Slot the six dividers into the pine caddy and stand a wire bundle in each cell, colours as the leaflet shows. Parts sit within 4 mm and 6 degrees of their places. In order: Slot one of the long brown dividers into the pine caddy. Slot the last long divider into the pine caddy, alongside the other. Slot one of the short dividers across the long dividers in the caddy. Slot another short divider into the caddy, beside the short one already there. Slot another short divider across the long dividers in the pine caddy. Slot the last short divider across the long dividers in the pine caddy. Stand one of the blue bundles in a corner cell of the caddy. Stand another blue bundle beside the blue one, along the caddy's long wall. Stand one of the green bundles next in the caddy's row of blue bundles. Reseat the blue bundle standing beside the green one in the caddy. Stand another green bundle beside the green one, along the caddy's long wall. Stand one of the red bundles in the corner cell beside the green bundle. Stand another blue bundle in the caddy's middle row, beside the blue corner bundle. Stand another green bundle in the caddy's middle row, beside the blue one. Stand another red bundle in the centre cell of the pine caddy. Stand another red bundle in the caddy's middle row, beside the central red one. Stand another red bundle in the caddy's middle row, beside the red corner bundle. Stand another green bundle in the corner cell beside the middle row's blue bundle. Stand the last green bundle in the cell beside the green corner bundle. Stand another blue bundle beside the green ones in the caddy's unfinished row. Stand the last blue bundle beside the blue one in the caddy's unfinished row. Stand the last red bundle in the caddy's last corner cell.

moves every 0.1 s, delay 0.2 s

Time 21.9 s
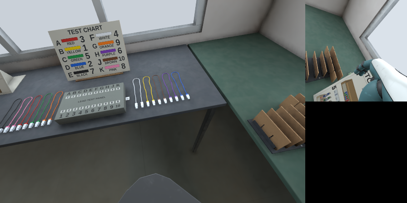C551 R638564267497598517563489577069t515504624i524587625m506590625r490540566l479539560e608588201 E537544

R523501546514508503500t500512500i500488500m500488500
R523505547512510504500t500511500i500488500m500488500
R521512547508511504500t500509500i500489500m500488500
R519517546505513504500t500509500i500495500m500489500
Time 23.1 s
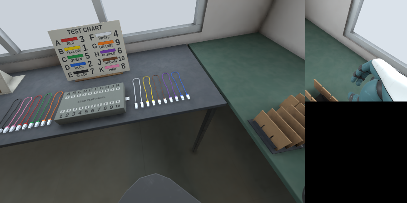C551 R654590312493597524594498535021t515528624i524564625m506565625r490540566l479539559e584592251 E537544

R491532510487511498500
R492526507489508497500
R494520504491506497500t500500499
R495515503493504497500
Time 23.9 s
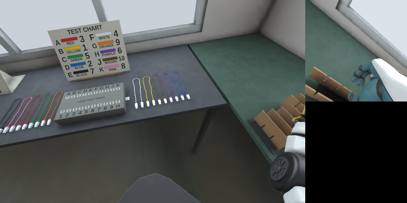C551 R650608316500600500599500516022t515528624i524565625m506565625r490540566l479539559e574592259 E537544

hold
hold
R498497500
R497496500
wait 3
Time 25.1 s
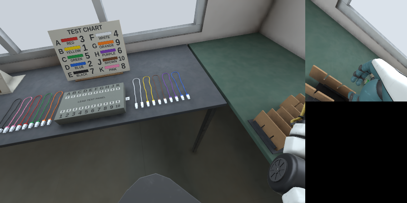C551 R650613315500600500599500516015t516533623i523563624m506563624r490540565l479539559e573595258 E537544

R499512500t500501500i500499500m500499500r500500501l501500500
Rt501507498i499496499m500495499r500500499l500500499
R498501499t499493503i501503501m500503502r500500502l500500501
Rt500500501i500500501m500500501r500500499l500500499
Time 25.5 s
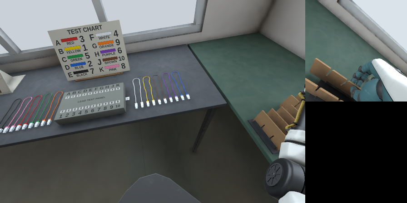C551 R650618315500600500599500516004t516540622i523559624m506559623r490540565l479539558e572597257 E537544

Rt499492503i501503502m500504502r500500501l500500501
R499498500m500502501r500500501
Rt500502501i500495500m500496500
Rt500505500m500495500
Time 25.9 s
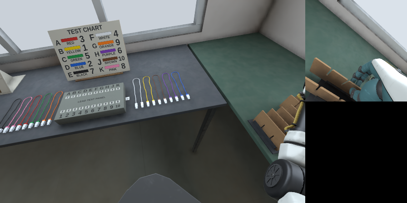C551 R650619315500600500599500516010t515536624i524561626m506560625r490540565l478539559e572597257 E537544

Rt500506500i500493500m500495500
Rt500505500i500494500m500495500
Rt500505500i500495500m500495500
Rt500502499i500498499m500497500
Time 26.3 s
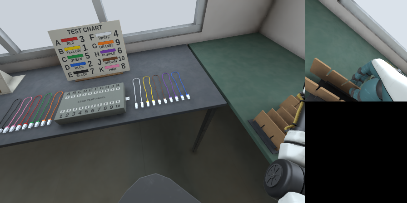C551 R650619315500600500599500516002t515539625i524555626m506556625r490540566l478539559e572597257 E537544

Rt501514495i498493497m500496497r500500499l501500499
Rt503526488i497487494m499491494r500500497l501500497
Rt504534482i495483492m499487491
Rt504532483r500500497
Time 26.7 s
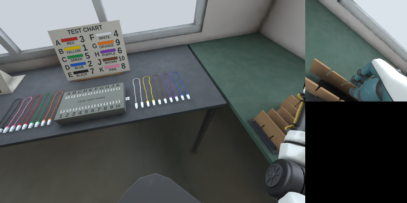C551 R650619315500600500599500516000t515540625i524553626m506554625r490540565l479539558e572597257 E537544

Rr500500497l501501498
R498498500500500501500l501501498
Rm496488494r500500497l500501498
R498498500500500500500
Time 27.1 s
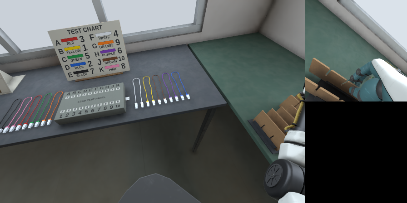C551 R650619315500600500599500516000t517541624i528552625m509553624r490540561l479540555e572597257 E537544

Rr500501497l500500498
hold
Rm500488493l502498501
hold
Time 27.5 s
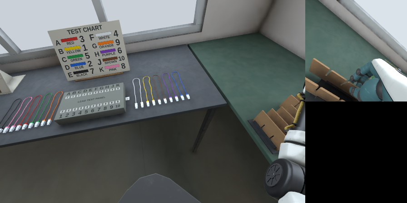C551 R650619315500600500599500515000t516540624i528552625m504553624r490541558l479539553e572597257 E537544

hold
hold
hold
Ri491484492
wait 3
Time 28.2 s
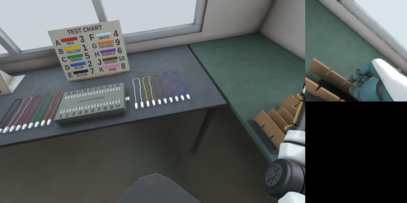C551 R650619315500600500599500515000t516540624i529551625m504552624r490541558l480538554e572597257 E537544

hold
R499487500
R499475500
R499460500
R498452500
R499446501
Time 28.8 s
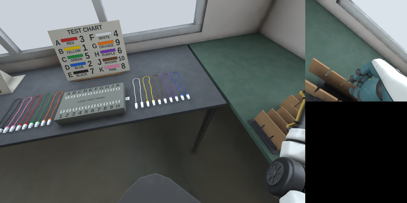C551 R650613315500600500599500515000t516540624i528551625m504553624r490541558l480538554e573593259 E537544

R499444503500499500500
R499444508501498501500
R498443511
R498441509501499501500
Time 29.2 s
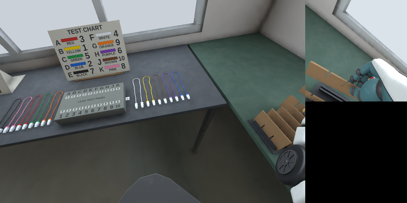C551 R650592316500600500599500516000t516540624i528551625m504553625r490541558l480538554e577580263 E537544

R498442505501500501500
R499441500501501500500
R499443496
R498448492500501499500
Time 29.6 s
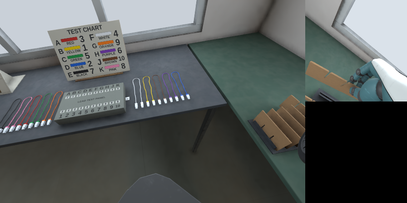C551 R650569319498600502599502517000t516540624i528551625m504553625r490541558l480538554e579560267 E537544

R498455491499501499500
R499464491
R499472492499500499500
R498485495499500499500
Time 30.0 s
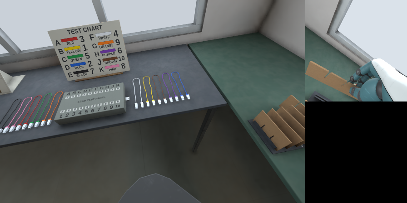C551 R650549317499600501599501516000t516540624i528551625m504553625r490541558l480538554e579545266 E537544

hold
R498498500
hold
hold
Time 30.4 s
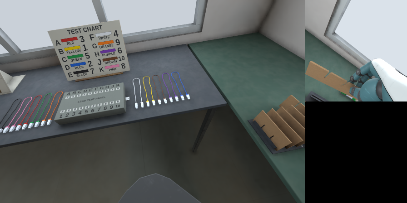C551 R650544315500600500599500516000t516540624i528551625m504553625r490541558l480538554e579542266 E537544

B500500498
B498499490
B496499478
R498498497 B494498466
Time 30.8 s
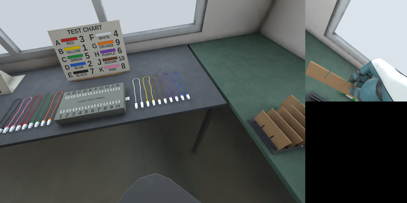C551 R651544315500600500599500516000t516540624i528551625m504553625r490541558l480538554e579541265 E537544

B491497455
B489496446
B488496438
B487496431
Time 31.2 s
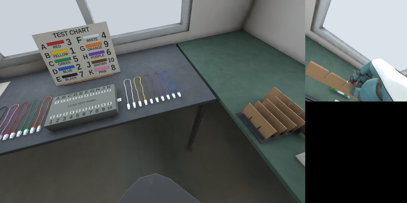C551 R650544314500600500599500516000t516540624i528551625m504553625r490541558l480538554e579542265 E537544

B487496427
B486496423
B485496422
B485496422
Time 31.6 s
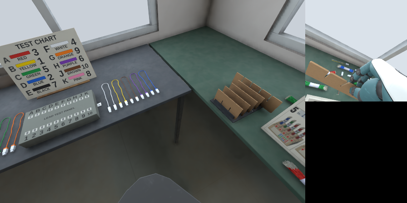C551 R650544315500600500599500516000t516540624i528551625m504553625r490541558l480538554e580542262 E537544

B486496424
B486496428
B488496435
B489496442
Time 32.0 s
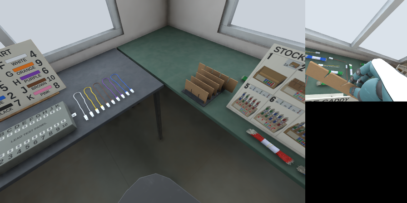C551 R650544315500600500599500516000t516540624i528551625m504553625r490541558l480538554e579542266 E537544

B491497451
B493498462
B495498473
B497499484
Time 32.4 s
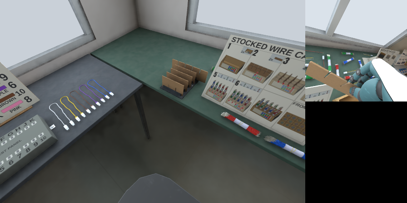C551 R650544315500600500599500516000t516540624i528551625m504553625r490541558l480538554e580542265 E537544

hold
hold
hold
hold
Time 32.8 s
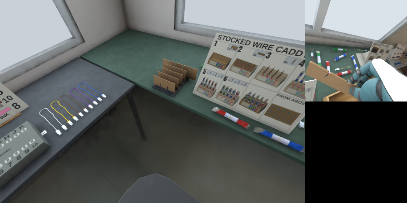C551 R650544315500600500599500516000t516540624i528551625m504553625r490541558l480538554e579542266 E537544

hold
hold
hold
R507502496503500500500
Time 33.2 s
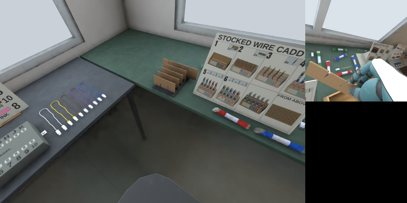C551 R650544315500600500599500516000t516540624i528551625m504553625r490541558l480538554e579542266 E537544

R517507492506500500500
R527516485508498500500
R532522481509496500500
R532530478507492501500
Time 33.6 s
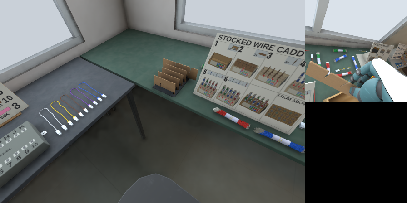C551 R656546313500600505599500516000t516540624i528551625m504553625r490541558l480538554e584547263 E537544

R529535476504488502500
R523539475502484501500
R518538476500482500500
R512536478499481498500
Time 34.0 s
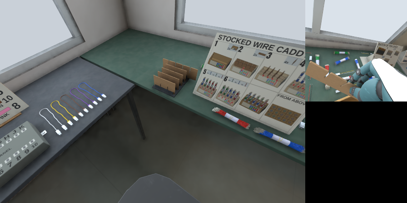C551 R669562303496599513595500532000t516540624i528551625m504553625r490541558l480538554e593561254 E537544

R508534479498480498500
R505532481498481497500
R504530483498481496500
R501529484498481495500
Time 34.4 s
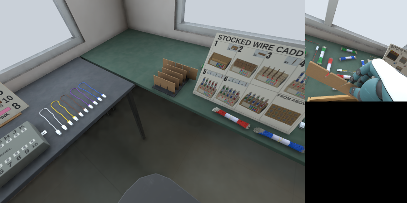C551 R674576295495599510584499554000t516540624i528551625m504553625r490541558l480538554e599574244 E537544

R499528485498482495500
R498524487499484495500
R498520490500486496500
R498515493500489496500
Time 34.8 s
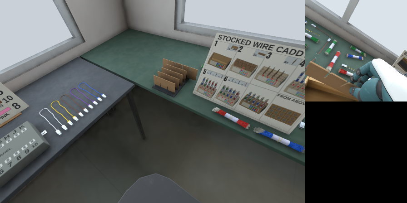C551 R675588289500600506567496574000t516540624i528551625m504553625r490541558l480538554e601585234 E537544

R497511496500492497500
R498505497500495498500
R498500499500498500500
hold
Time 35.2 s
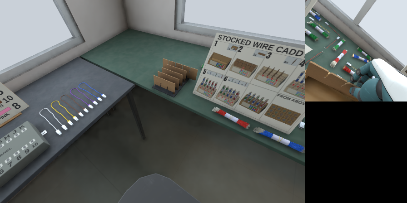C551 R675595287504600506555493583000t516540624i528551625m504553625r490541558l480538554e601589229 E537544

hold
hold
R497498499498503500500
R496499499496505500500
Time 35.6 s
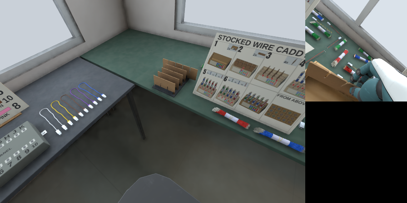C551 R675595287504600506555493583000t516540624i528551625m504553625r490541558l480538554e601589229 E537544

R495500500496506501500
R496500500496506501500
R496500499496505501500
R497501499497504500500
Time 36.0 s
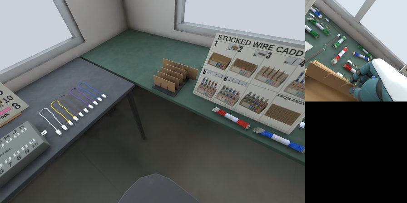C551 R674596286503600501560497580000t516540624i528551625m504553625r490541558l480538554e600589232 E537544

R498500499498502500500
hold
hold
hold
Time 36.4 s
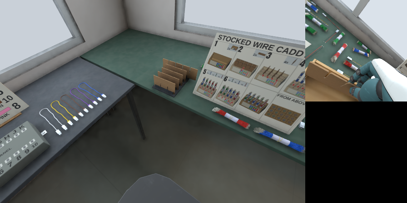C551 R673597286502600498564500577000t516540624i528551625m504553625r490541558l480538554e599589233 E537544

hold
R498500500
R498502500
R499504500
R499503500
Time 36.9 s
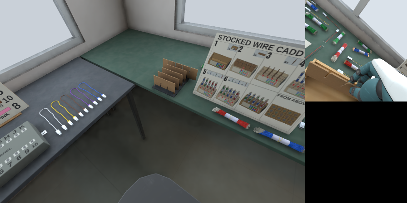C551 R673597286502600497564501577000t516540624i528551625m504553625r490541558l480538554e599589233 E537544

R499503500
R498503500
R498503499
R498503499501500500500
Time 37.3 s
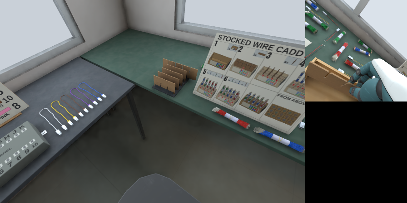C551 R673600286502600497564501577000t516540624i528551625m504553625r490541558l480538554e599590232 E537544

R499503499
R499503500
R498502500
R498502500
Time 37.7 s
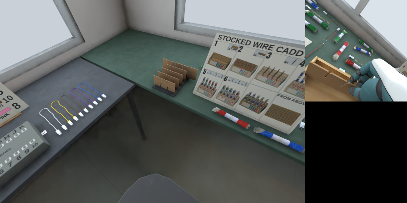C551 R673602286502600498564500577000t516540624i528551625m504553625r490541558l480538554e598592232 E537544

R498501500
hold
hold
hold
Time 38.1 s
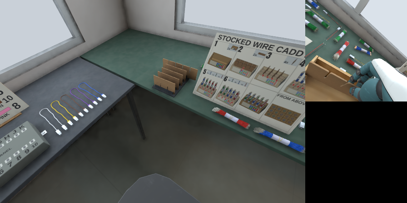C551 R673603286502600498564500577000t516540624i528551625m504553625r490541558l480538554e598592231 E537544

R499508500
R499518500
R498527500
R499527500
R498524500
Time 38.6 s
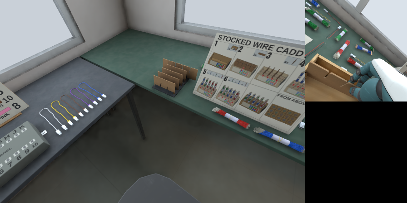C551 R673608286502600498564500577000t516540624i528551625m504553625r490541558l480538554e597596230 E537544

R499516500
R498507500
R499501500
hold
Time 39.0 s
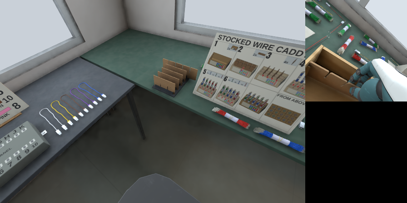C551 R673618286502600498564500577000t515540624i528551625m504553625r490541558l480538554e595599228 E537544

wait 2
Rt501517493i496492497m500493497l499500500
Rt500501500i500499500m500499500l500500501
Rt500498500i500502500m500502500l501500500
Rt500497500i502506501m500504500l501500500
R498498499t500496500i500507500m500507500r500500502l500500501
Rt500496499i499507500m501505500r500498503l500500502
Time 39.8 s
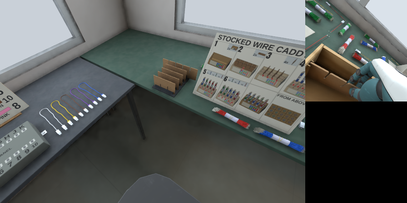C551 R673618286502600498564500577001t515537625i528552625m504555625r490541558l480538554e595599228 E537544

Rt500498499i497504499m502502500r500499506
Ri498502500m502500500l500500502
Ri497501500l500500502
Rr500500502
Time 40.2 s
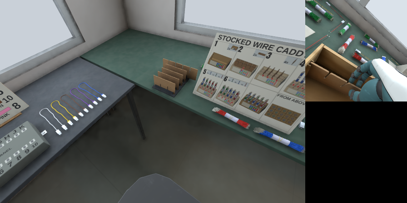C551 R673618286502600498564500577011t515534624i526559625m505560625r491540563l479538556e595599228 E537544

Rl500500502
Rr500500502
Rl500501501
Rl500501501 E498500
Rm501500500 E485498
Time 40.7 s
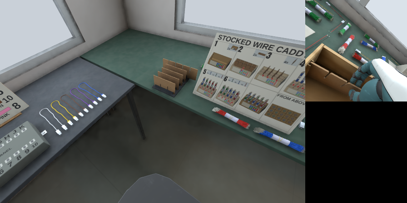C551 R673618286502600498564500577011t515534624i524560625m506560625r491540566l479538559e595599228 E537544

E460494
E428488
E396483
E371479
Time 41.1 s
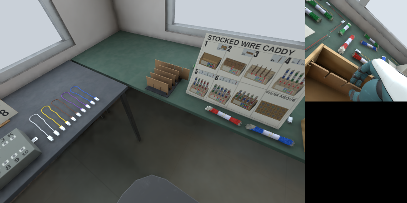C550 R659618318502600499548500588011t515534624i524560625m507560625r491540566l479539560e594599246 E526542

E353476
E345475
E349476
E363478
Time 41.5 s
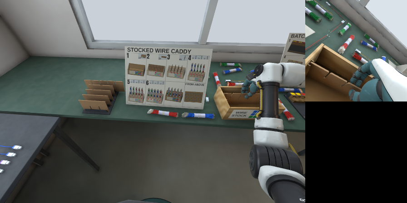C546 R591620386503600500496500600011t515534624i524560625m507560625r491540566l479539560e571601291 E495537

E387482
E418487
E452493
hold
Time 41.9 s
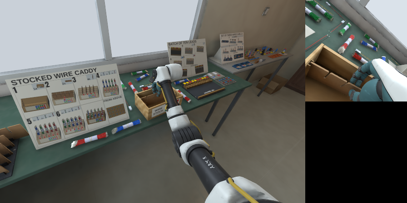C539 R493623410502600502444500583011t515534624i524560625m507560625r491540566l479539560e527604318 E463532

hold
hold
hold
hold
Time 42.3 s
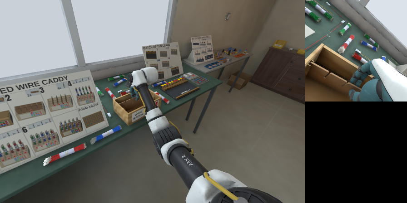C539 R484623409502600502440500580011t515534624i524560625m507560625r491540566l479539560e522604320 E460532

hold
R500488498t500494500i500505500m500506500
R499477498
R496464497500502499500
R492458494499504498500t500498501
R484454488498507498500
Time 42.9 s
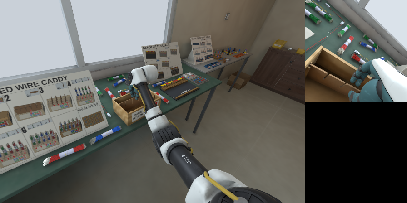C539 R484618409502600502441500580020t515529624i524564625m507565625r491540566l479539560e520601321 E460532

R477453483498510498500
R472455479498510498500
R471456477498510499500
R471457475498509500500
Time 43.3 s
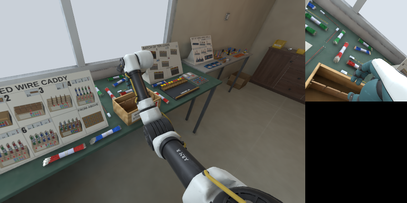C539 R477600404505600499450503586022t515528625i524565625m507566625r491540566l479539560e508593322 E460532

R471458474499509500500
R471458473499509500500
R473460473500509501500
R476464475500508501500
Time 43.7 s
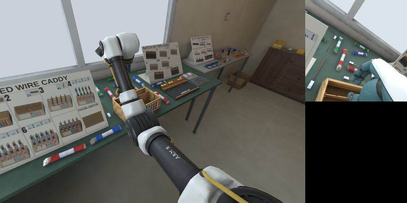C539 R465583394504600496462505592022t515528625i524565625m507566625r491540566l479539560e494584318 E460532

R480469477500507501500
R484475481500505501500
R488480485501504501500
R494488491
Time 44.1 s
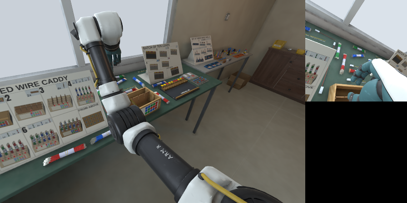C539 R456570385502600496472505596022t515528625i524565625m507566625r491540566l479539560e485576314 E460532

R498495496
hold
hold
hold
